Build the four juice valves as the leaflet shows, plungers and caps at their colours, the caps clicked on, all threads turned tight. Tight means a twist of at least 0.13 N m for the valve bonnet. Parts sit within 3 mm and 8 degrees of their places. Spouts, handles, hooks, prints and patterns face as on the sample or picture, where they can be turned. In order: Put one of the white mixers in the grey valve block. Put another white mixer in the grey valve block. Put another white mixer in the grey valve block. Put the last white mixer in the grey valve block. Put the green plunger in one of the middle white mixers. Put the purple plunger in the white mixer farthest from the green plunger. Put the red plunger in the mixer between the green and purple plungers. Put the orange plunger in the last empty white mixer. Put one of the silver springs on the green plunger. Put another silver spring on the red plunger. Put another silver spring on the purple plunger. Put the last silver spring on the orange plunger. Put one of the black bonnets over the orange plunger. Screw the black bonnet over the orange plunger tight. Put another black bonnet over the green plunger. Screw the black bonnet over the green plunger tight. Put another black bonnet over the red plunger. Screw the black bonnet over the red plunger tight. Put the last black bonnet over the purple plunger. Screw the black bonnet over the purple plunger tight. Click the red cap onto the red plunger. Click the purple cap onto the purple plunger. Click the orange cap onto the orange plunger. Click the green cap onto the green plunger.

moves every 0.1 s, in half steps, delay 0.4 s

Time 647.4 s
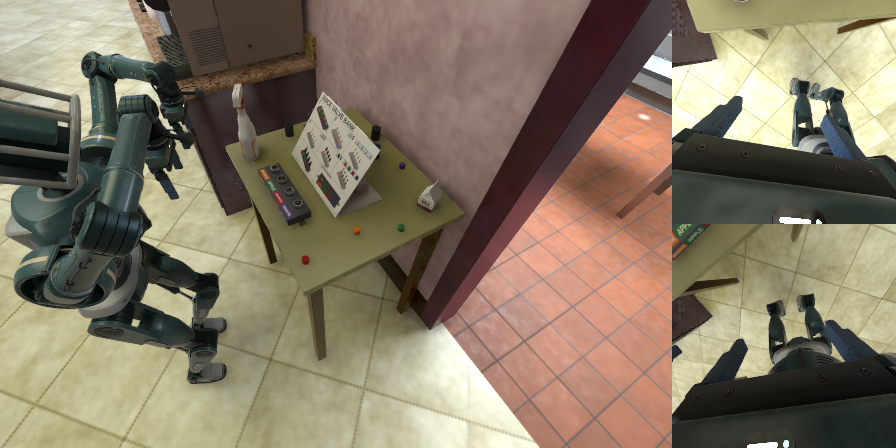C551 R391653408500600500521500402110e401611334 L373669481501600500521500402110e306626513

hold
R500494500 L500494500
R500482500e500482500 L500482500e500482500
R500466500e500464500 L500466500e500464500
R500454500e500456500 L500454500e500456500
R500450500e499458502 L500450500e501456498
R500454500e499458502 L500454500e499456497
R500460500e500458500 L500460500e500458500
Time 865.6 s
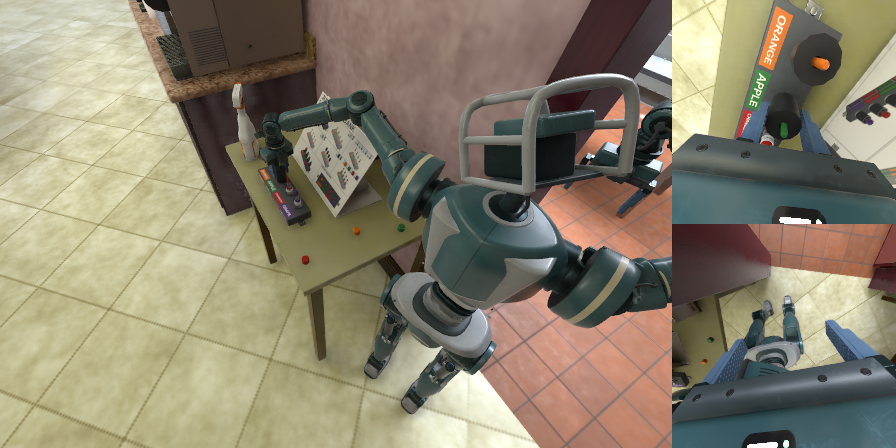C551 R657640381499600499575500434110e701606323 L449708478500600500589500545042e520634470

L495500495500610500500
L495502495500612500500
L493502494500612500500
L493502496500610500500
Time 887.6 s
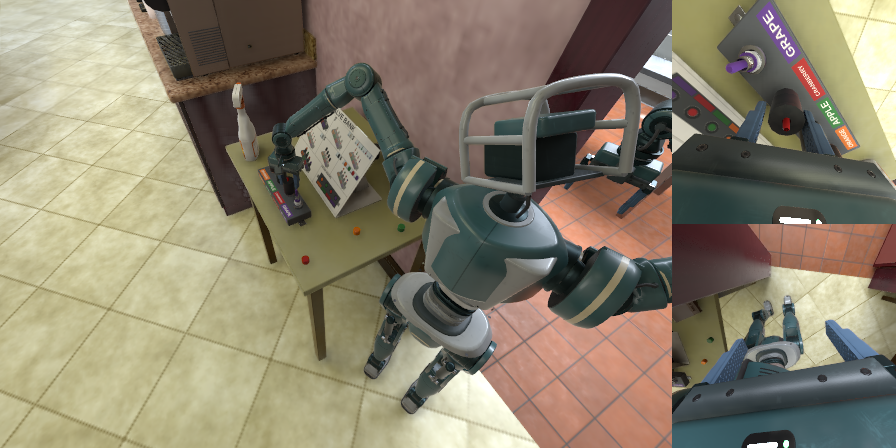C551 R657640381500600500575500434110e701606323 L458707462501600501404500529049e519610460

L498500500500394500500
L498500500500394502500
L500500500500392500500
L500500500500392500500
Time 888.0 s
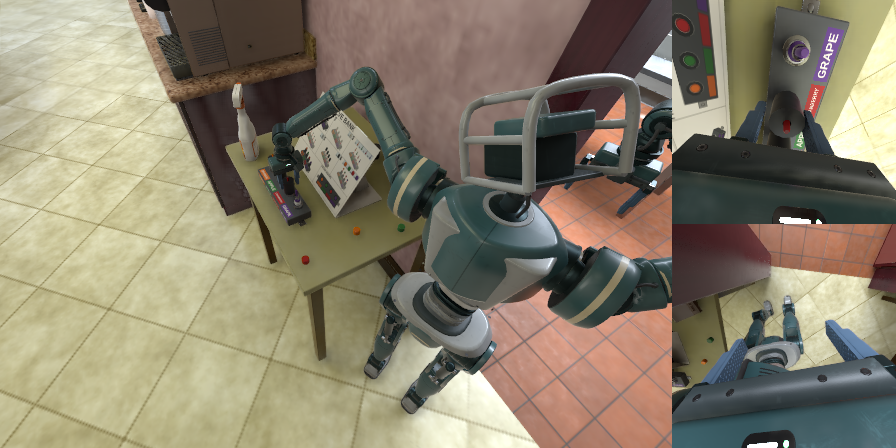C551 R657640381500600500575500434110e701606323 L458707462501600500414501450049e522615465

L498500500500394500500
L500500500500394500500
L500500500498392500500
L500500498498392500500
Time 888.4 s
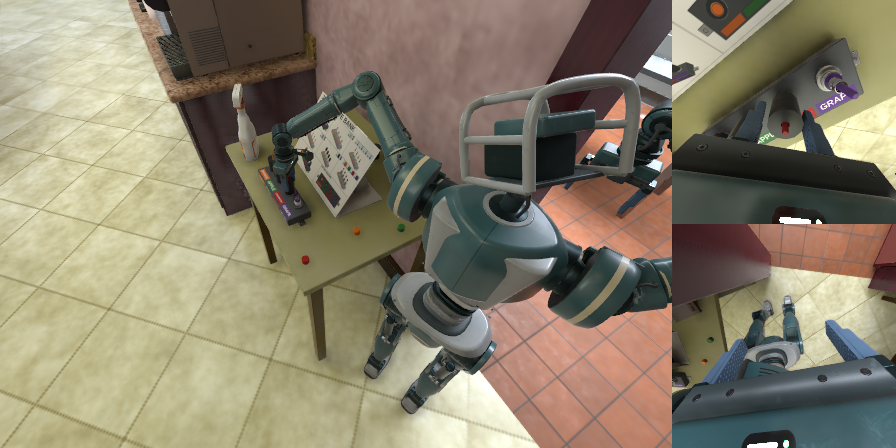C551 R657640380499600500575500434110e701606323 L458707462501600501477501403049e524619467

L498500500500394500500
L500500500500394500500
L500500500500392500500
L500500498500392500500
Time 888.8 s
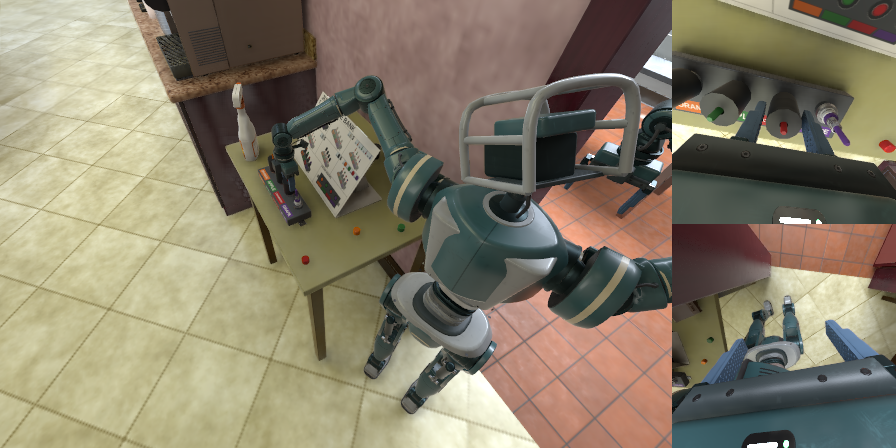C551 R657640380499600500575500434110e701606323 L458707462501600500555500417049e526623470

L498500500500394500500
L498500500500394500500
L500500500500392500500
L500500500500392500500
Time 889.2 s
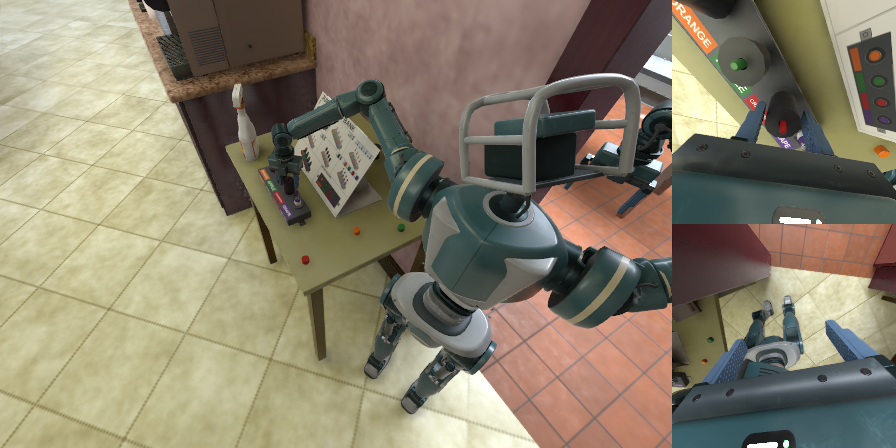C551 R657640380499600500575500434110e701606323 L458707462501600501599499483049e527627471

L500500500500396500500
L500500500500412500500
L500500500500436500490
L500500500500488500500
